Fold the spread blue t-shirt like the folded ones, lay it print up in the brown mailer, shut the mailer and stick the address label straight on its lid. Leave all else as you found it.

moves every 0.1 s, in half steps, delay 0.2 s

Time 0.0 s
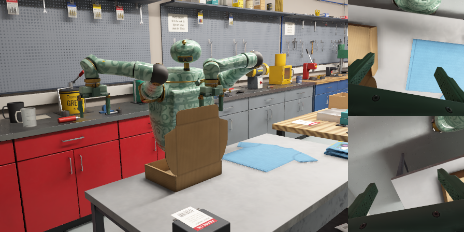C512 R411568588500600501584500555110e483525585 L546578629501600500584499555110e607515666

hold
R499494502 L499494502e495486504
R499482502e496488503 L499480502e488460514
R498466503498500499500e497476505 L498464503498500499500e481438522
R498452503e495466509 L498452503e480430523
R498444503e496456511 L498442503e480430523
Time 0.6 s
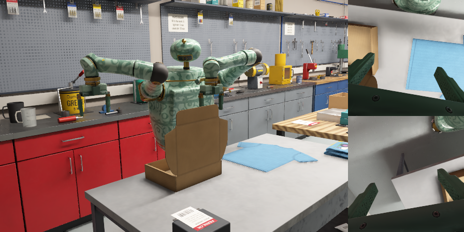C512 R411564588500600500584500555110e482522586 L546574629501600500583499555110e605507669

R499450502e499460511 L500448500e483440518
R502458501e500466509 L500460500e488450514
R503460499e500466509 L500462500e490454510
R500458500e500462509 L500458500e490452510
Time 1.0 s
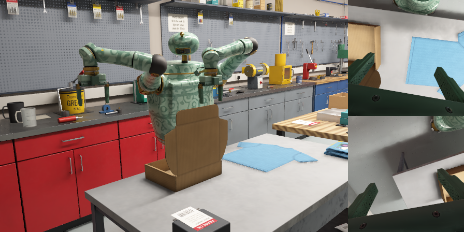C512 R411555588500600500584500555110e482515588 L546564629501600500583499555110e602497672

R499456502e498462508 L500456500e490450510
R500460500e499468506 L500460500e491454509
R501470498e500476504 L500472500e493460505
R501486498502500501500 L503488499502500501500e496478503
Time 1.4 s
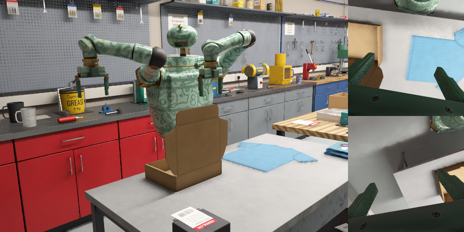C512 R411546588500600500584500555110e482508590 L545555629501600500584499555110e599486674

hold
L500500500
hold
hold
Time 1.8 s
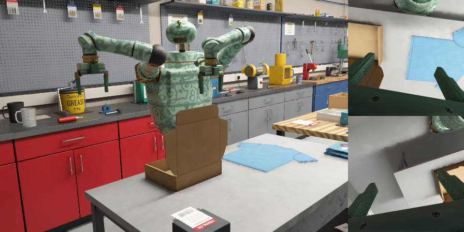C512 R411543588500600501584500555110e482505590 L546553629501600501584499555110e598481675

L512504511498496499496
L528510520498494499488
L543518531500490500500
L551524540500488500491
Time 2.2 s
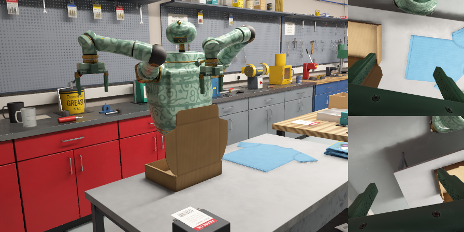C512 R411543588500600501584500555110e482505590 L548554631501600500582499557098e601481677

L557530545500486500500
L560532549500484500491
L560536552500482500500
L559538551500482500492
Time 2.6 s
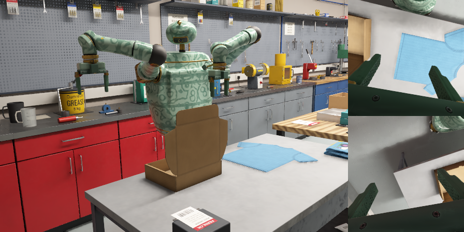C512 R411543588500600501584500555110e482505590 L560560640500600500576500565080e612482685

L556542552500482500500
L553544552500482500492
L551548553500482500500
L549550552501482498494
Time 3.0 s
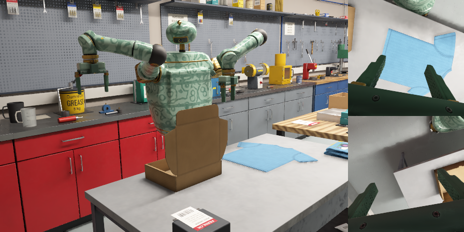C512 R411543588500600501584500555110e482505590 L572569651500600499567501575064e622486696

L545552550501482498500
L543556551500482500493
L538560551500484500500
L535560552501486498495e538560542
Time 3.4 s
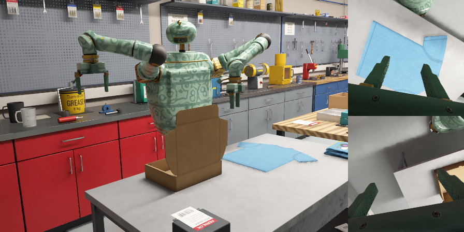C512 R411543588500600501584500555110e482505590 L582581661500600499556501583051e630493705

L530562553501488498500e542578548
L525564553500488500495e536588554
L524566552498486499500e531588559
L519566552499486497497e524588564
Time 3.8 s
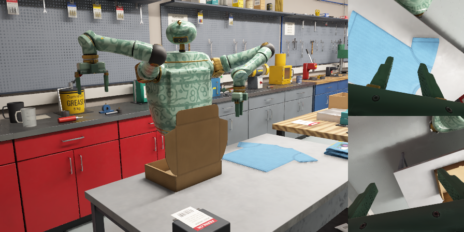C512 R411543588500600501584500555110e482505590 L589595673500600500548500588041e639508715

R499500502 L515568552501488498500e515586563
L512570552500488500497e504576562
R500500500 L510566549500488500500e498562554
L506560542501490498500e496552544
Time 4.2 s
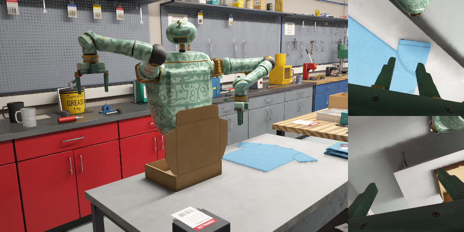C512 R411543588500600501584500555110e482505590 L592609683500600499539501592035e642526728

L502548533501492498500
L500534525500494500500
L499518513
L500506504
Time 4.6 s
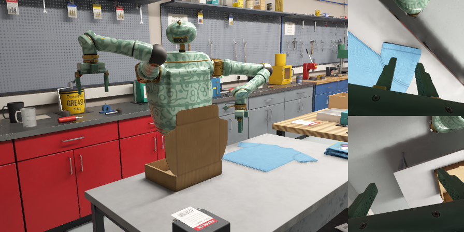C512 R411543588500600501584500555110e482505590 L593619690500600500534500594035e642534734

hold
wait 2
R498500503502500501500
R494500506503502504500
R490498510506502506500
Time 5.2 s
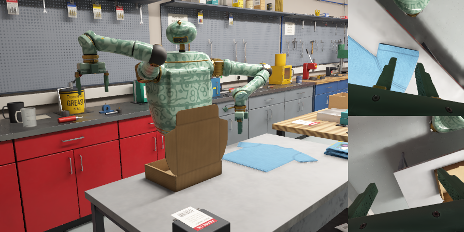C512 R411543588500600501584500555110e482505590 L593621691500600500533500594035e641535736

R485498515510504508500
R480498519512504511500
R477496524516506513500e490534490
R476494528516508516500
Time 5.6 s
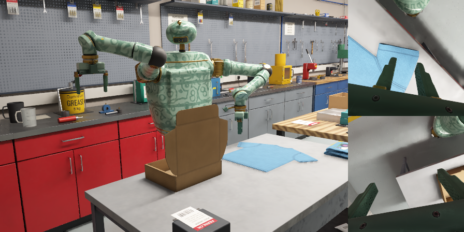C512 R408543591494600508585501552110e481508589 L593621691500600500533500594035e641535736

R472490530519508520500
R469486535522508522500
R468482537524510523500e483550490
R467476539527512526500e480558491
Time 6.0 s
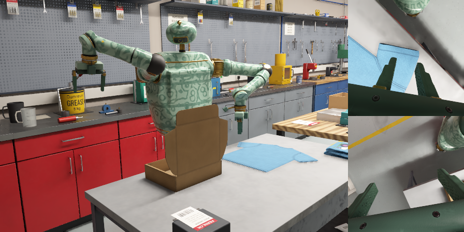C512 R403541597482596522588505548110e479516587 L593621691500600500533500594035e641535736

R469468540530512528500e481562494
R472460542533512532500e479564497 Le500506504
R475454541535512536500e478568499
R480446539536514538500e471570502
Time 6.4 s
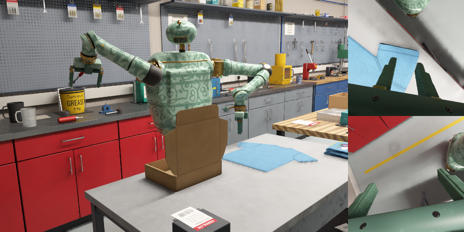C512 R396534606466583544590514542110e475529586 L593621691500600500533500594035e641535736

R488436534537516541500e465572506
R495430529539516545500e462574511
R505424524541516546500e457576515
R519418515544516549500e453574519
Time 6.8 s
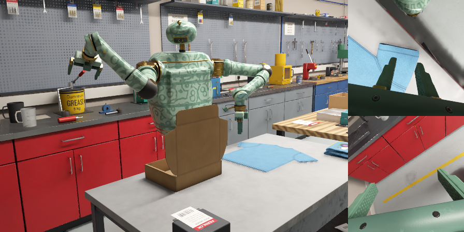C512 R394521613452555569588529538110e468544587 L593621691500600500533500594035e641536737

R532416504544516552500e450574525
R546418491544516557500e444570531
R561422481545516559500e438568537
R577430469547516563500e436564542
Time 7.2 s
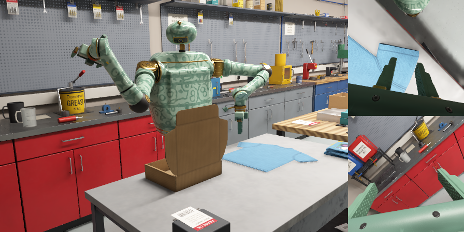C512 R401503614448510585577548541110e458559592 L593621691500600500533500594035e641536737

R592444457548516566500e433558547
R607460447547514567500e428550551
R627478440550514571500e422540555
R655496440550520576500e413528557
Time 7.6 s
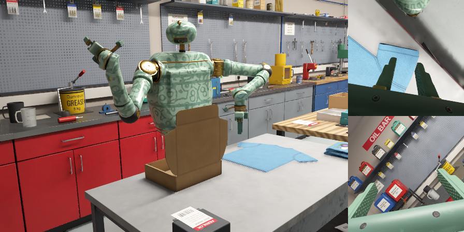C512 R420491604466458584556563554110e444571602 L593621691500600500533500594035e641536737

R707518453543538583500e400502552
R759550486522564583500e392466538
R772586525485582567500e401436518
R742616554449584547500e423418498
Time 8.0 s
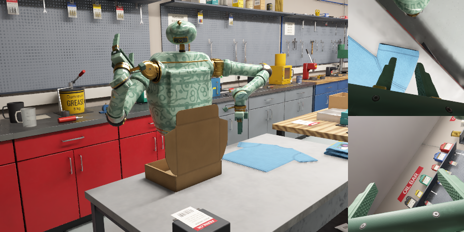C512 R455493594511428568535567565110e430574611 L593621691500600500533500594035e641536737

R702630560427576528500e444416490
R664622547424566513500e463424484
R631594524437558502500e482442483
R610560504456552496500e495462484
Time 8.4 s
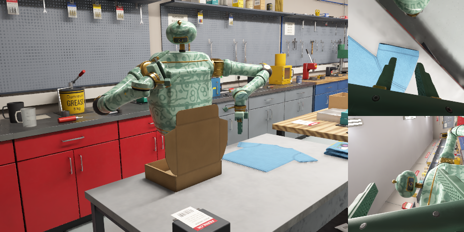C512 R504517603567463564537592515110e415560612 L593621691500600500533500594035e641536737

R598536488472548493500e508476482
R592524478484548496500e516484479
R589518472493546501500e523488476
R583518470501544507500e527490476
